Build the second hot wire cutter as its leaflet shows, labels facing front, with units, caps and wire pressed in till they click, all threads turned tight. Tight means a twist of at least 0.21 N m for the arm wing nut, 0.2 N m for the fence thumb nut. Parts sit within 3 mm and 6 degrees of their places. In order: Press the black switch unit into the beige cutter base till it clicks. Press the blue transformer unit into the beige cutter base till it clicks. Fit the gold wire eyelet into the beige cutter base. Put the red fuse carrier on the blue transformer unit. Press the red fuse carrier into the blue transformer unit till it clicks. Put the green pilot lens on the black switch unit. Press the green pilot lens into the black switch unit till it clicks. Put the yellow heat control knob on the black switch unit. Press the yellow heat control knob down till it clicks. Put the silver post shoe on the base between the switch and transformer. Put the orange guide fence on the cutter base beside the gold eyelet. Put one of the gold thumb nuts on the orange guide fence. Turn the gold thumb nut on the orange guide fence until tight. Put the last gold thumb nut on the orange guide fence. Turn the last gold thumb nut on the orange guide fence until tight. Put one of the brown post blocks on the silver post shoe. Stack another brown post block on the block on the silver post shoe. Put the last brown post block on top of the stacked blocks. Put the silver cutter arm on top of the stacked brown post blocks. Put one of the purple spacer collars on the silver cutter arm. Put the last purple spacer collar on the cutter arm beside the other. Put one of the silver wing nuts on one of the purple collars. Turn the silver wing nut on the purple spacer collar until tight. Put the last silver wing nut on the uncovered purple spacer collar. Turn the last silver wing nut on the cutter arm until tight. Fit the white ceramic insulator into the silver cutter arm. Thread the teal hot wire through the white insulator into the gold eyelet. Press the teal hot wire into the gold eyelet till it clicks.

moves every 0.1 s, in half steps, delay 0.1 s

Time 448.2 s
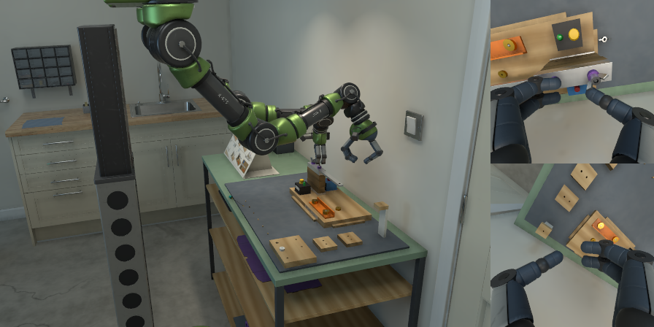C520 R597624595496600503413495549024t500479629i512520630m488520631e508589564 L575653678500600500499500600032t500527630i512477630m488477631e490583651

L470498488
L465500497
L466500503
L475500508
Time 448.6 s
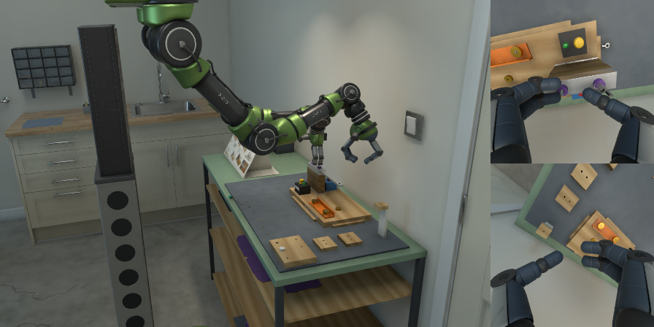C520 R597625594496600503413495549024t500479629i512520630m488520631e508589564 L572653676500600500499500600028t500522628i512477630m488477631e486588649

Lt500501501
L494500503t500502501
Lt500503502
hold
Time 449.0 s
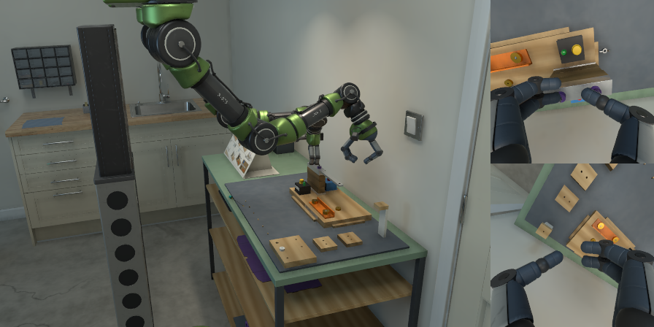C520 R597624594496600503413495549024t500479629i512520630m488520631e508589564 L569653676500600500499500600026t500521628i512477630m488477631e483590649

L496500503t500504502
L491500509t500504502
L486500518t500505502
L488502526
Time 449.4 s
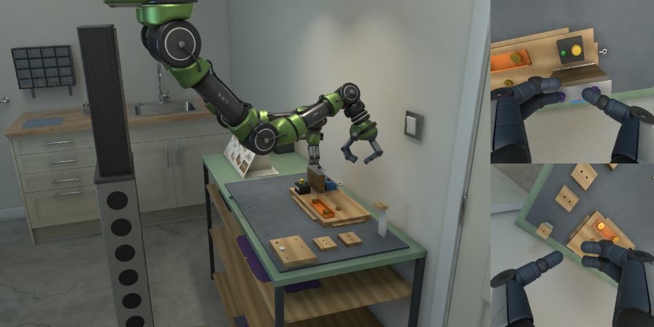C520 R597624594496600503413495549024t500479629i512520630m488520631e508589564 L568653677499600500499500600028t500522629i512477630m488477631e483590649

L492502531t500505502
L498502531
L506500529t500505502
L516500524t500504502
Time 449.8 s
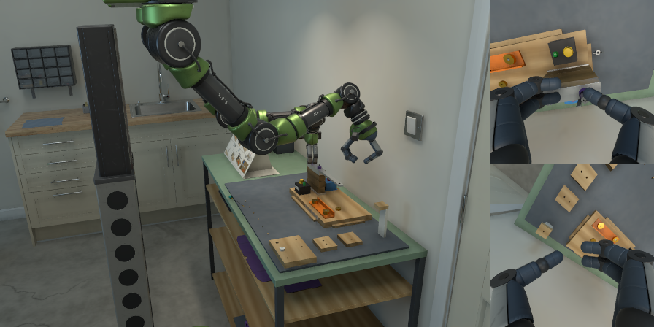C520 R597624594496600503413495549024t500479629i512520630m488520631e508589564 L567653682499600500499500600030t500524629i512477630m488477631e482590651

L523498519
L527498508
L526498500t500501500
L525496490t500499499
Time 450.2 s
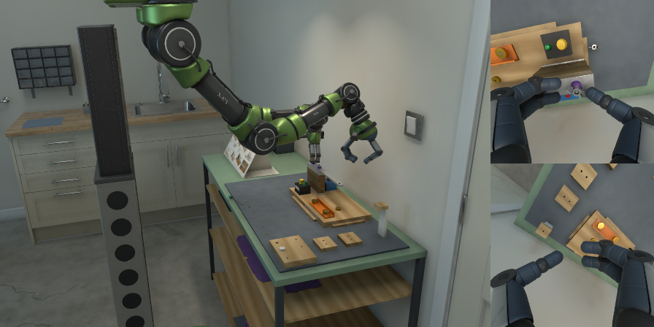C520 R597624595496600503413495549024t500479629i512520630m488520631e508589564 L571654685499600500498500600034t500528631i512477630m488477631e486587653

L518494483t500497499
L508486487
L495476497t500494498
L483472510t500493497
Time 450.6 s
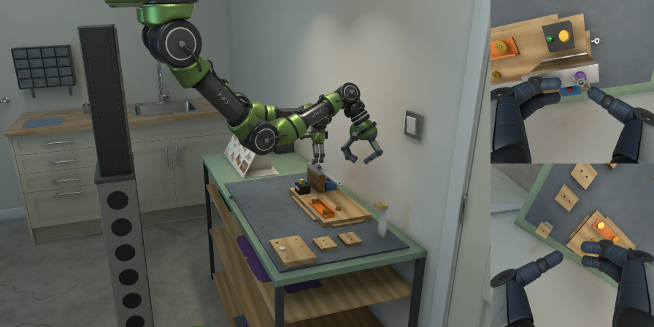C520 R597625595496600503413495549024t500479629i512520630m488520631e508589564 L575653684499600500498500600036t500530632i512477630m488477631e490583653

L473478520t500492497
L477488520t500497499
Lt500499500
Lt500501501
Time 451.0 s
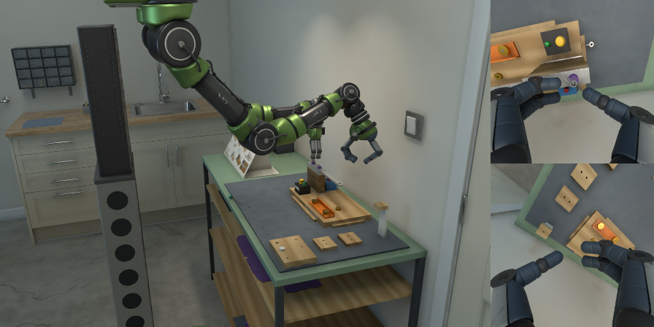C520 R597624594496600503413495549024t500479629i512520630m488520631e508589564 L572650686500600500499500600028t500522629i512477630m488477631e487586654

hold
Lt500501500
Lt500501500
hold
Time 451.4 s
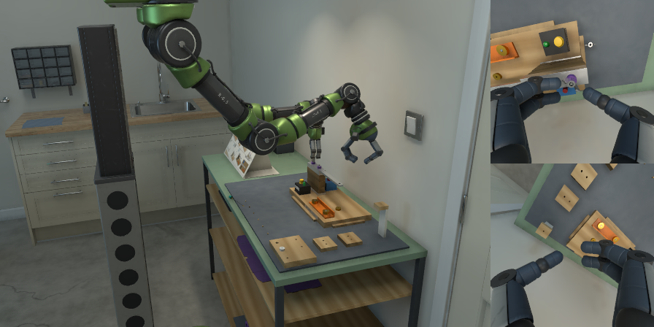C520 R597625595496600503413495549024t500479629i512520630m488520631e508589564 L572650687499600500499500600029t500523630i512477630m488477631e486586654

hold
L494498501
L496498501
hold
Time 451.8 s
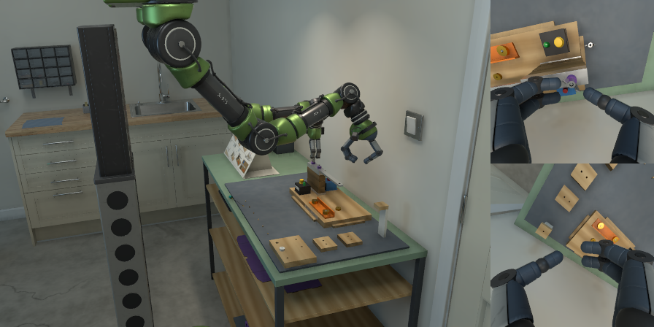C520 R597624594496600503413495549024t500479629i512520630m488520631e508589564 L571650687500600500499500600030t500524630i512477630m488477631e486586654

hold
L500476498500498498500t500496500i500504500m500504500
L504458497499492492500t500498499i500501500m500502499
L521458495493476479500t500497500i500503501m500503500
L539474492487460465500t500498499i500501500
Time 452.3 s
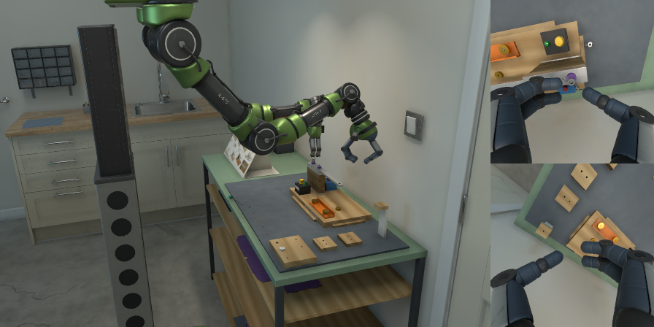C520 R597624595496600503413495549024t500479629i512520630m488520631e508589564 L572647687501600500497500600025t500522629i512479630m488479631e486587654

L551488493484448456500t500496498i500502499m500503499
L555494492481444452500t500499500i500501500m500501500
L554494494481442452500t500498499i500502499m500502499
L550490499481440454500t500501502i500501501m500500501
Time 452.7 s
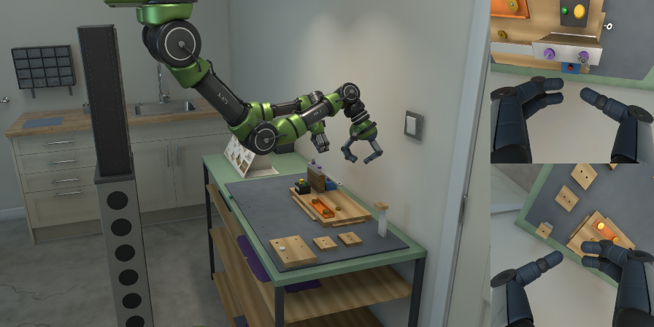C520 R597624594496600503413495549024t500479629i512520630m488520631e508589564 L580644685525597495472512595021t500519628i512480630m488481630e486587655

L547486505480438456500t500501501
L544486510480438458500
L538484513478438459500
L533484518478436461500
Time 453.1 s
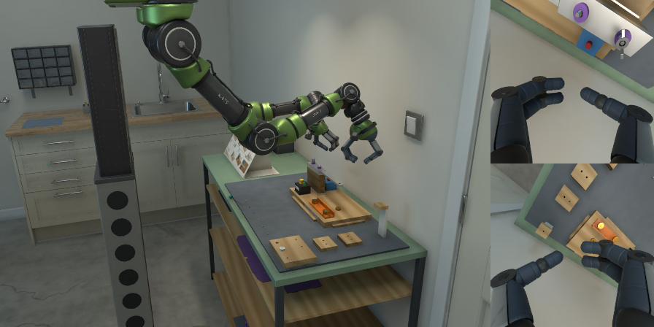C520 R597624594496600503413495549024t500479629i512520630m488520631e508589564 L590642686551586498446534577021t500520629i512481631m488481631e486587656

L527484520479436463500
L524484525479436465500
L518484526477434467500
L514486526475434467500
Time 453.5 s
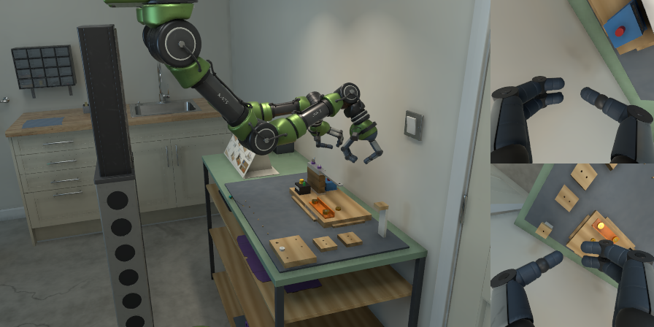C520 R597624595496600503413495549024t500479629i512520630m488520631e508589564 L596639690568573511432556547022t500520629i512481631m488481631e485587656

L508486527475434469500
L502490530474432471500
L494492531474432473500
L490494530474432473500
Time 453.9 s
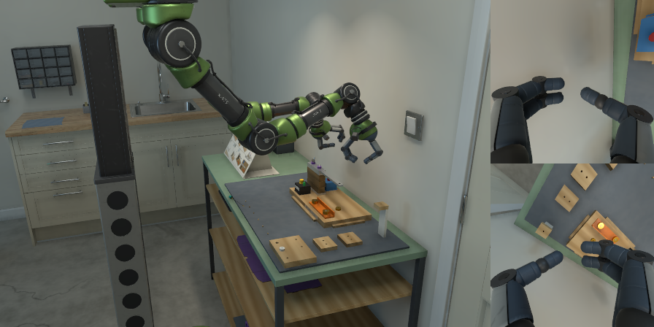C520 R597624595496600503413495549024t500479629i512520630m488520631e508589564 L599637695572562530433573509022t500520629i512481631m488481631e485587657

L486498528472432476500
L481500525473432478500
L477504523471430480500
L473506520471430482500
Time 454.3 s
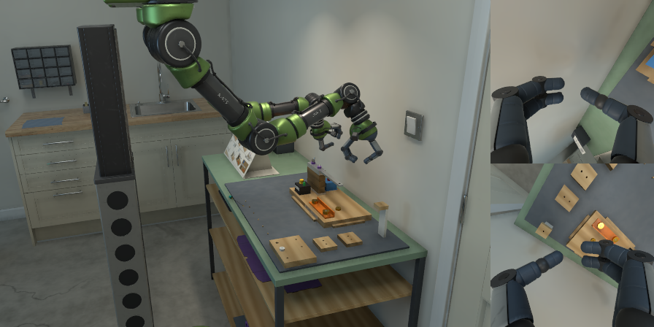C520 R597624595496600503413495549024t500479629i512520630m488520631e508589564 L597637701565559549449581471022t500520629i512481631m488481631e485587658

L470510516469430484500
L467512511470432486500
L464514505468432486500
L462514501468432488500
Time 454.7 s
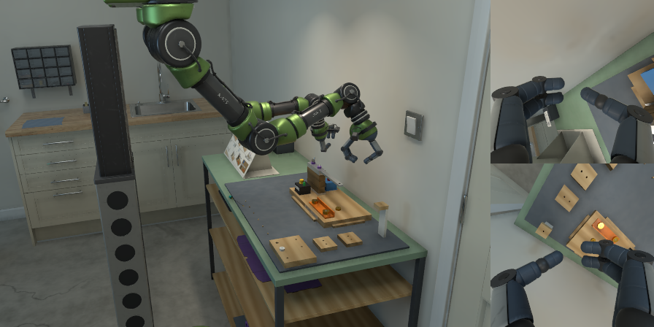C520 R597624595496600503413495549024t500479629i512520630m488520631e508589564 L592639705547563562476576440022t500520629i512481631m488481631e485586659

L461516495466430491500
L460518492467430493500
L461518483465430493500
L462518477465432495500
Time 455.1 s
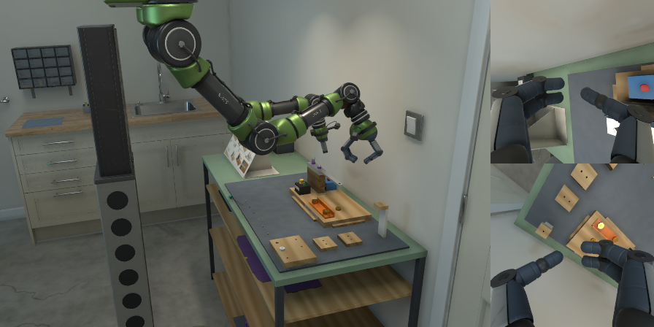C520 R597624595496600503413495549024t500479629i512520630m488520631e508589564 L585642704525573563510563423022t500520629i512481631m488481631e486586660

L464518471465432497500
L463518467464432499500
L466516462462432499500
L468512458462432501500
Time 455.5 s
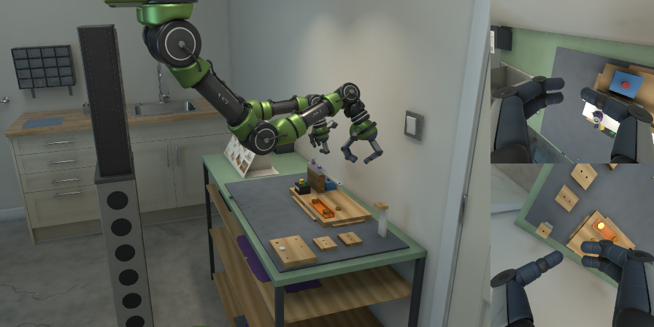C520 R597624595496600503413495549024t500479629i512520630m488520631e508589564 L578646700502585552544546423022t500520629i512481631m488481631e486586660

L471508452462434503500
L475508449462436503500
L479506454466446503500
L483504464474458502500
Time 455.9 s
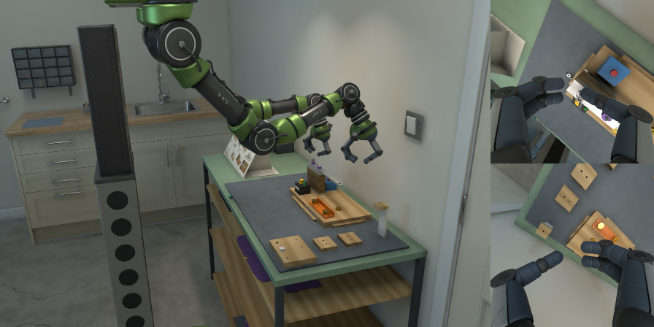C520 R597624595496600503413495549024t500479629i512520630m488520631e508589564 L573648691485595528572530437022t500520629i512481631m488481631e486585662

L487502478484474502500
hold
L495498497
hold
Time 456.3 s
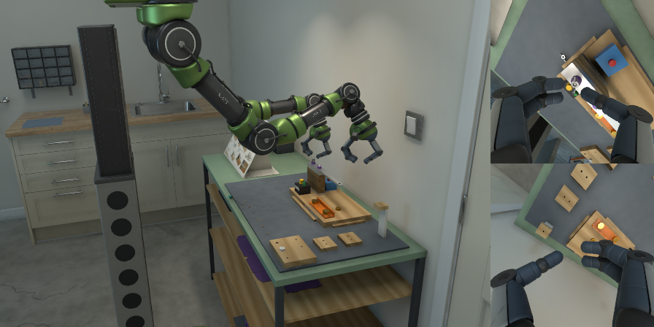C520 R597624595496600503413495549024t500479629i512520630m488520631e508589564 L571649686479597513583524449022t500520629i512481631m488481631e485586662

hold
L498510498
L498522498500498500500
L496532499
L496532499t500496500i500505500m500505500
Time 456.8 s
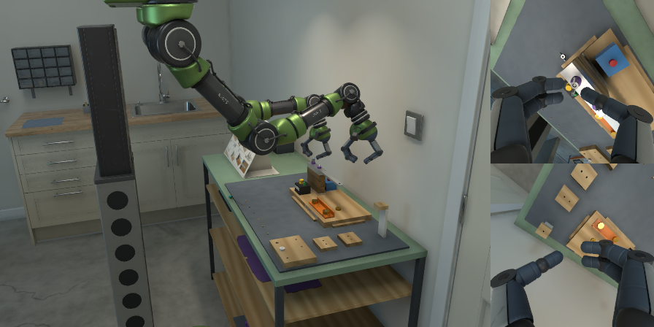C520 R597624595496600503413495549024t500479629i512520630m488520631e508589564 L571651686479597513583525450022t500520629i512481631m488481631e485586662

L496524501500498498500t500495500
Lt500495500i500505500m500505500
Lt500495500i500505500m500505500
Lt500495500i500505500m500505500
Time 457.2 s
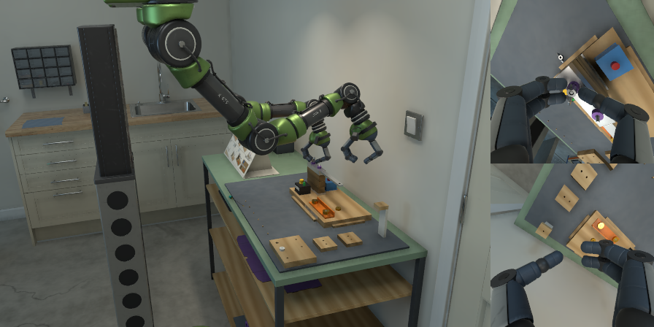C520 R597624595496600503413495549024t500479629i512520630m488520631e508589564 L571656687479597512584524451013t500516629i512486631m488485631e485585662

Lt500501500i500505500m500505500
Lt500501500i500505500m500506500
L496498499i500506500m500506500
Lt500495498i500502498m500502498
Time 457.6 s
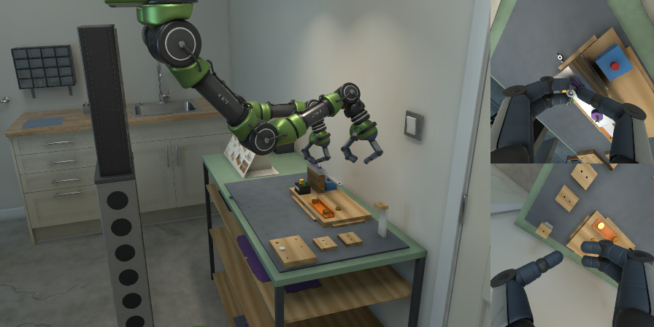C520 R597624594496600503413495549024t500479629i512520630m488520631e508589564 L571656687479597512584524451007t500515630i512490631m488490631e485586662

Lt500487493i500507495m500506495
Lt500481486i500511491m500511491
Lt500481486i500513491m500513491
L496496499500502500500t500483488i500514491m500514491
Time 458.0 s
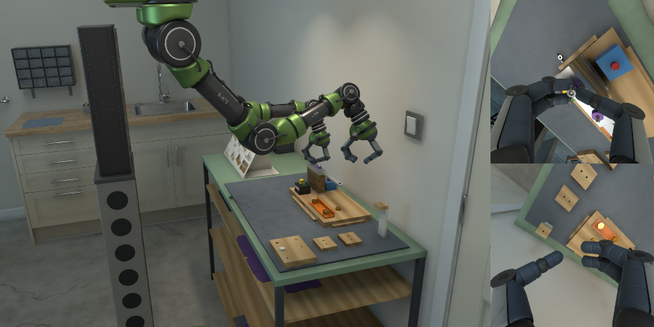C520 R597625595496600503413495549024t500479629i512520630m488520631e508589564 L571656686479597512584524451003t500512628i512492630m488492630e485586662

L496496499502512500500
L496496499502526502500
L496496499502544502500
L495496497500558502500
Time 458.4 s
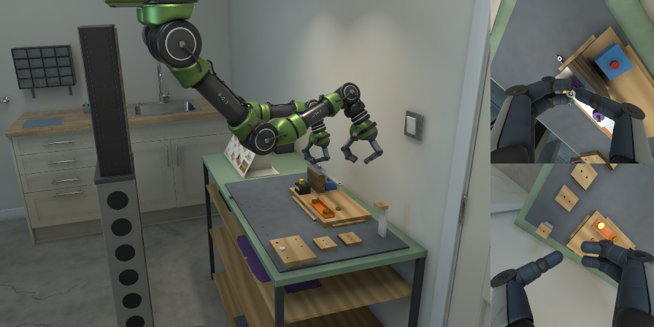C520 R597624595496600503413495549024t500479629i512520630m488520631e508589564 L571656687481597514581524446002t500511628i512492630m488493630e485586662

L495496497500566500500
L495496497500570500500
L496496499500572502500i500515490
L496496499500572502500
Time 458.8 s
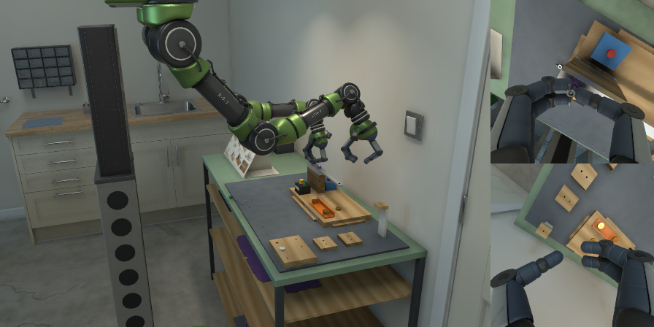C520 R597624595496600503413495549024t500479629i512520630m488520631e508589564 L571656687487597520555524420002t500511627i512491631m488493630e486585663

L496496499500572502500
L496496499500572500500
L496496499500572500500t500484490i500516489
L496496499500572500500
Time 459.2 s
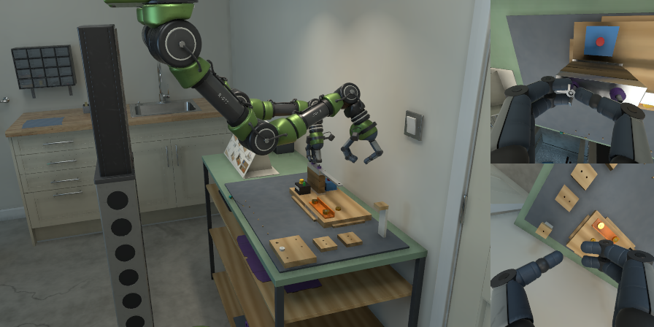C520 R597625595496600503413495549024t500479629i512520630m488520631e508589564 L571656687496597524517524404002t500511627i512491631m488493630e488582664

L496496499500572502500
L496496499502572502500
L494496499502572502500
L494498499502572500500
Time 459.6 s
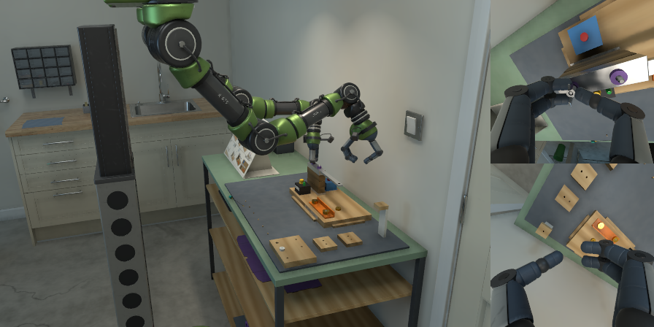C520 R597624595496600503413495549024t500479629i512520630m488520631e508589564 L571656687507597523475524406002t500511627i512491631m488493630e491580664

L494498499500572500500i500517487
L494498499500572500500
L494496499502572502500
L494496499502572500500
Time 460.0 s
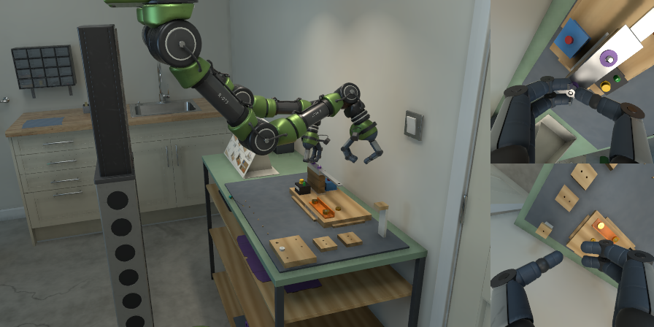C520 R597624595496600503413495549024t500479629i512520630m488520631e508589564 L571656687516597518438524425002t500511627i512490631m488493630e492578664

L496496499502570500500
L496496499502572500500
L496496499502572500500
L496496501502572500500t500485491i500519486m500512492
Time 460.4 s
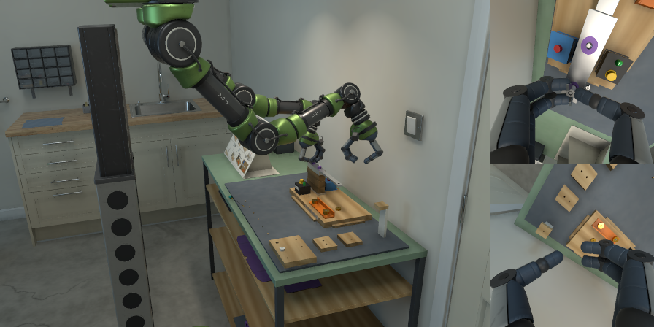C520 R597625594496600503413495549024t500479629i512520630m488520631e508589564 L571656687522597510413524458002t500511627i512489631m488494630e493577664

L496496501502572498500
L496496501502570498500
L496498499502560498500
L496496499502548500500
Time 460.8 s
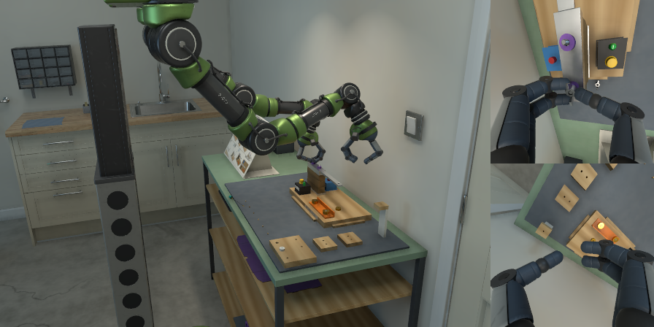C520 R597625595496600503413495549024t500479629i512520630m488520631e508589564 L571656687524597500403524498002t500511628i512489631m488494630e494577663

L494496499502530498500i500521485m500510493
hold
hold
hold
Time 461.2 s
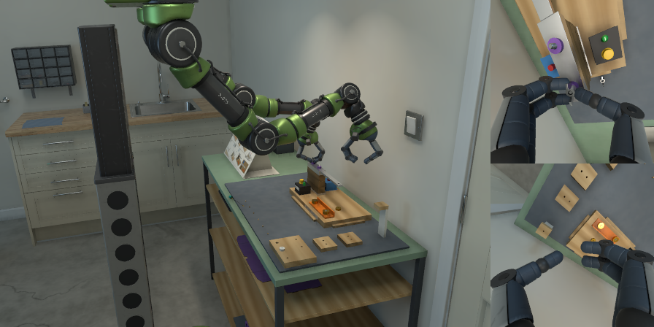C520 R597625595496600503413495549024t500479629i512520630m488520631e508589564 L571656687523597495405524518002t500511628i512488632m488494630e493577663

Lt500489494i500517489m500508494
Lt500496498i500506497m500503498
Lt500501500i500499500m500499500
L495498497t500502500i500498500m500498500
Lt500504500i500497500m500497500
